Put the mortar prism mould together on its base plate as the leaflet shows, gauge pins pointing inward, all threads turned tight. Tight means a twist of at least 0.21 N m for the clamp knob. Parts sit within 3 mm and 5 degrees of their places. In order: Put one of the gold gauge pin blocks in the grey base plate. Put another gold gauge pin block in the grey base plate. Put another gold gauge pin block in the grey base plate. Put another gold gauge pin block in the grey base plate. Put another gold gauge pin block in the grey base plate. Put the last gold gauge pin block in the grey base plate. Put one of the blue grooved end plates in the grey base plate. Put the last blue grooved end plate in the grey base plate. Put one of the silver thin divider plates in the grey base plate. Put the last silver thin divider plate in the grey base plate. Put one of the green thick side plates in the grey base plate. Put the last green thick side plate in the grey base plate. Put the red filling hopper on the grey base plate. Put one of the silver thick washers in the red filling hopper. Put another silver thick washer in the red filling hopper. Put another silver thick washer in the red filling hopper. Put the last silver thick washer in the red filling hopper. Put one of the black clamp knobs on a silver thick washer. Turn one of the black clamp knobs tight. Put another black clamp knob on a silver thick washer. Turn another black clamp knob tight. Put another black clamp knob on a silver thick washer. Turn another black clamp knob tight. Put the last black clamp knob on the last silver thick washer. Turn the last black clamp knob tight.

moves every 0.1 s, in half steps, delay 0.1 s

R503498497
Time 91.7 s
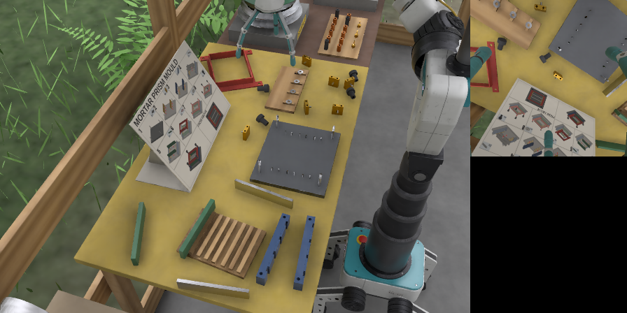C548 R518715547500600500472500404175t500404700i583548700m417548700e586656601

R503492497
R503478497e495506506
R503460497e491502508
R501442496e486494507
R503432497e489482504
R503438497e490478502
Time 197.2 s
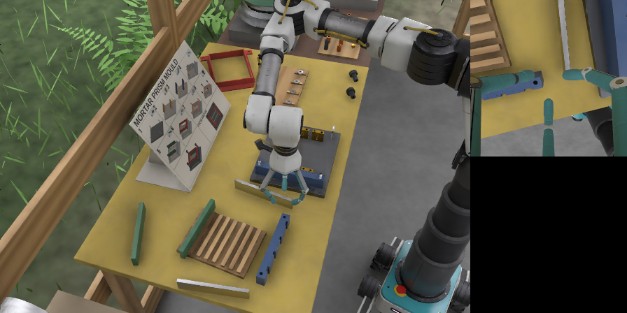C548 R524770445501600500594499535048t500470699i526515700m474515700e533676531

R479496378499586502500
R481496394499576502500
R487496419499558502500e470498426
R492496444499542502500e482496449
R496496471499524502500
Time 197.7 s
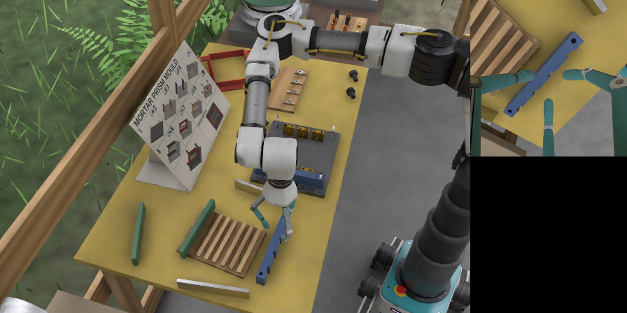C548 R519771421501600500597499477048t500470699i526515700m474515700e522678508

R500496487
hold
R503498500
R503498500500500500500
hold
R502506501500502500500
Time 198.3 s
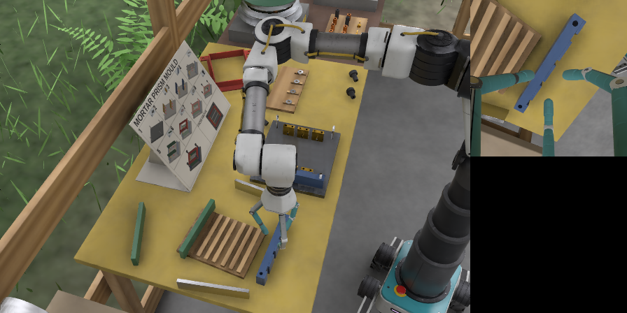C548 R518770417500600499594500467048t500470699i526515700m474515700e521678504

R500520503500504500500
R500538503500506500500
R499552502500508500500
R497556500
R500556500500504500500
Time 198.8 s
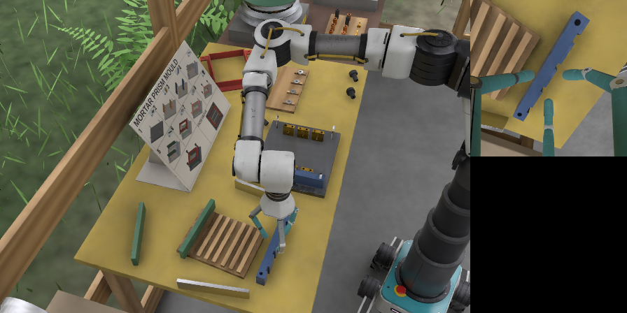C548 R518777417501600500593499463048t500470699i526515700m474515700e521679503

R502550501
R504544501
R504532501
hold
hold
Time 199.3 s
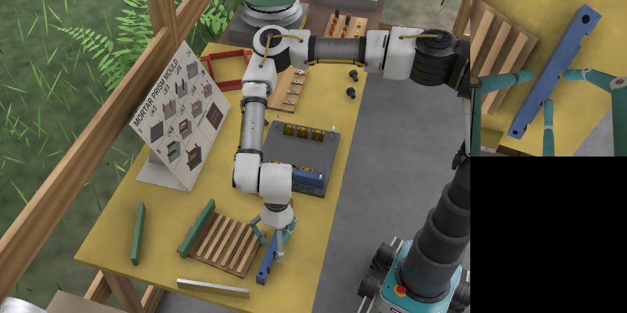C548 R518787417501600500593499462048t500470699i526515700m474515700e520681500

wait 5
R503498503
hold
hold
Rt500505500i495497500m505497500
Rt500511500i490494500m510494500
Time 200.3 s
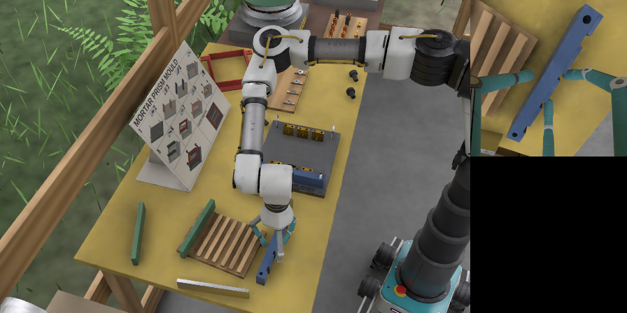C548 R518788418501600500593499462047t500470699i526515700m474515700e520682500

Rt500512500i489494500m511494500
Rt500512500i489494500m506497500
Rt500506498i494495497m506495497
Rt500517493i483486491m518487491
Rt500527488i472478484m531478484
